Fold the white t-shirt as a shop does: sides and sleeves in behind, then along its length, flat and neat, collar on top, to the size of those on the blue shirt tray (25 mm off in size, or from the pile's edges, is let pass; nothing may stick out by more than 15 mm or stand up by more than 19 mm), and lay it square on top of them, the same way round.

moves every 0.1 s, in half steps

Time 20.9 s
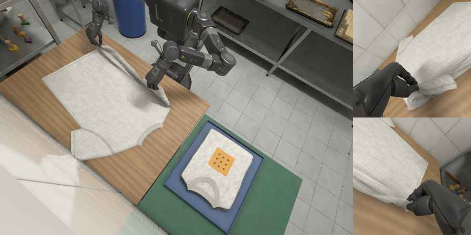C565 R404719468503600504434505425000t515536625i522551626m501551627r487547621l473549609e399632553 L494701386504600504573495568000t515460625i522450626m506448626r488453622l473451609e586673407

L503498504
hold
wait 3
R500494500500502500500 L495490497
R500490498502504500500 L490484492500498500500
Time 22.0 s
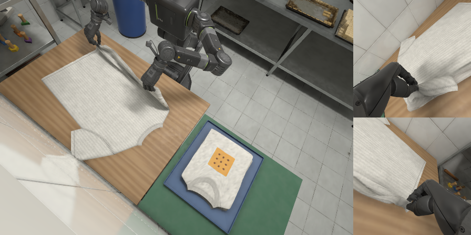C565 R402717467504600505430507429000t515536625i522551626m501551627r487547621l473549609e400630550 L489697381505600505572493569000t515460625i522450626m506448626r488453622l473451609e579672405

R488500490502512498500 L466500467502494498500
R488502490502512500500e495508481 L466508467
R488504490502512498500e489516484 L468516467500494500500
R488506490502512498500e487518486 L468522467500494500500
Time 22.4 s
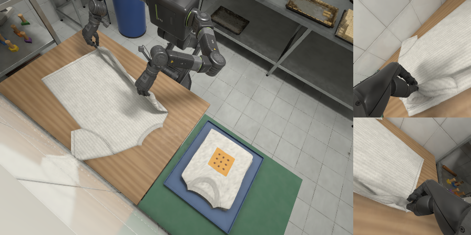C565 R399718464507600506424509436000t515536625i523551626m501551627r487547621l473549609e399631547 L481699374506600507569491572000t515460625i522450626m506448626r488453622l473451609e571672403

R488508490502512498500 L468524469500494498500
R488510490502512500500 L468526469502494498500
R488508490500510500500e497508480 L468528469
R490508490500510498500e491516485 L470528469502496500500
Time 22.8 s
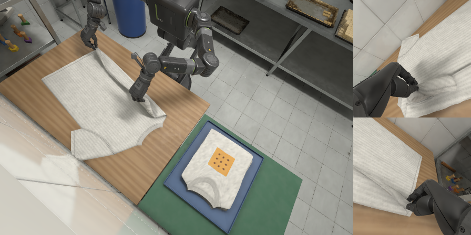C565 R397720462508599506420510442000t515536625i523551626m501551627r487547621l473549609e398633543 L475705367507599508566489574000t515460625i522450626m506448626r488453622l473451609e563673403

R488508492502512498500e489520486 L470530471500494498500
R488510492502512498500e491520481 L471530473500494498500
R490510492502512498500e491518483 L473532474502494498500
R492510491500510498500e491518485 L477528476
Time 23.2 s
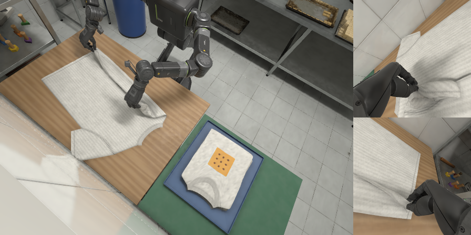C565 R395722460510599507416512448000t514536625i523551626m501551627r487547621l473549609e396636540 L470711362508599509563487576000t515460625i522450626m506448626r488453622l473451609e555675403

R495506495500508500500e490520490 L482522481500496500500
R495504497500506500500e491518494 L488514488
Re495512495 L495506495
hold
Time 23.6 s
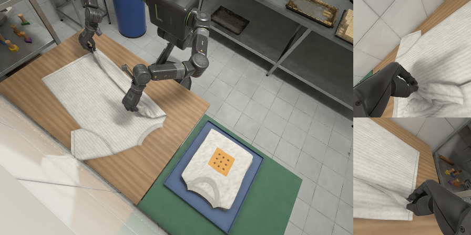C565 R394724459511599506414513451000t514536625i523551626m501551627r487547621l473549609e395639539 L467714359508599510562487577000t515460625i522450626m506448626r488453622l473451609e551676403

hold
hold
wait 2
R500500500500502500500 L497502496502498500500
R500502498 L495508493
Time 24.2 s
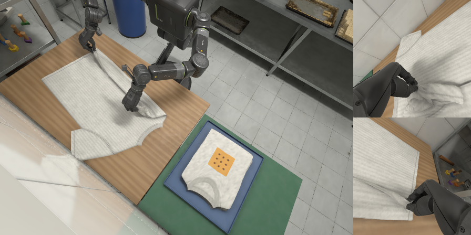C565 R394724459511599506413513452000t514536625i523551626m501551627r487547621l473549609e395640539 L467714359508599510562487577000t515460625i522450626m506448626r488453622l473451609e550676403

R497504496502506500500 L490514488502496500500
R495504495502508498500 L487520484
R493506495500508498500 L485522482500496500500
R493506495500508498500 L483524483502496500500
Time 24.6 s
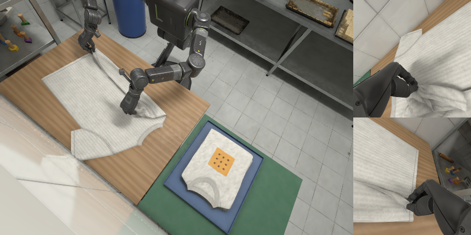C565 R393725458512599507412514455000t514536625i523551626m501551627r487547621l473549609e395640537 L464718356508599511560486578000t515460625i522450626m506448626r488453622l473451609e546678404

R495508495500508500500 L483520485502496498500
R495506495502510498500 L485520484500496498500
R495506497502510498500 L487520486500496500500
R495504497500510498500 L487520486500496500500
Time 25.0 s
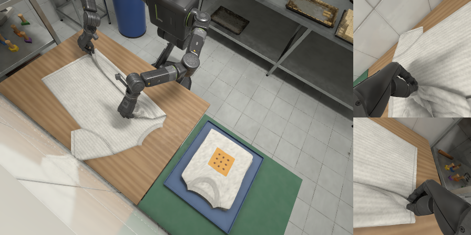C565 R391727457514599506409516461000t514536625i523551626m501551627r487547621l473549609e395641534 L461723353509599513558485580000t515460625i522450626m506448626r488453622l473451609e539679405

R497506496500508500500 L487518486502494500500
R497506496500508500500 L488518488
R497506496502508498500 L490518488500496498500
R495502497502508498500 L492516489500496498500
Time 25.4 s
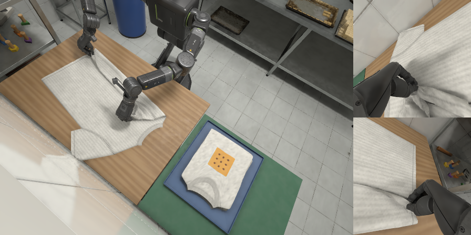C565 R391729456516599506407517466000t514536625i523551626m501551627r487547621l473549609e395641532 L458727350509599514555483582000t515460625i522450626m506448626r488453622l473451609e533680407

R498500498500508498500 L493512493
R500500500500506500500 L497506496500498500500
L500502498
hold
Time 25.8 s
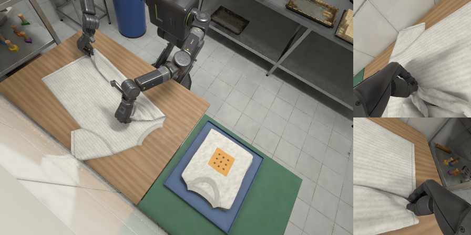C565 R390729455516598506406517470000t514536625i523551626m501551627r487547621l473549609e395641531 L457729348510598514554483582000t515460625i522450626m506448626r488453622l473451609e529680409

hold
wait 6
R500498500
Rt504532485i497485493m503490494r500503501l499503501 Lt504471486i498515493m499508495r500497500l499497501
Rt502512495i498503500m502504498r499511501l497512501 Lt501491495i499499499m498495498r499486502l497488501
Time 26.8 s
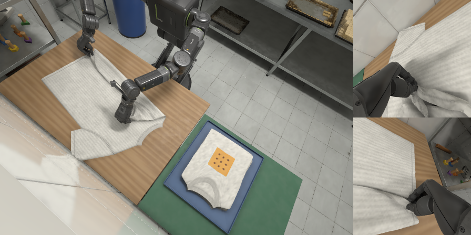C565 R390729455516598506406517470000t514537625i522552626m501551627r487548622l472551610e395641531 L457729348510599514554483582000t514460625i519449626m505447626r488451622l472449610e529680409

R500498502498500502500t501489499i499516500m502518499r499522502l499524501 L502496502498500502500t501513499i500482500m498484499r499477500l499476501
R500498502499500504500t501481500i499519500m502518499r500520500l501523500 L502496500t502521500i502478500m499480501r500477500l500478500
R498498500499500504500t500477500i500517499m502515498r501512499l502514499 L500498498496500503500t501524501i501479499m500484500l501488499
R498496498499500506500t500489500i500511499m501510499r501508499l501506499 L500498498494500503500t500513501i501490500m500491500r501493499l502494499
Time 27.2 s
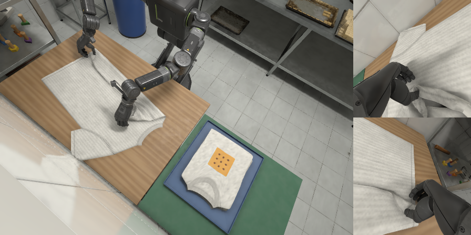C565 R389729455514599505406515470037t515519624i521572626m504570625r487569622l472574610e395641531 L456729348508599513554485583037t515480624i521427625m504428625r487426622l471427610e529681409

R496498499497500507500i500504499m500505500r500506500 L500498498494500503500t500504500i500497500l501496499
R496498499497500507500t500501500 L499498496495500505500t500499500m500499500
R494498499497500505500r500502500e496508501 L497498494i500501500
R493496497499500504500e492516501 L497498492495500505500
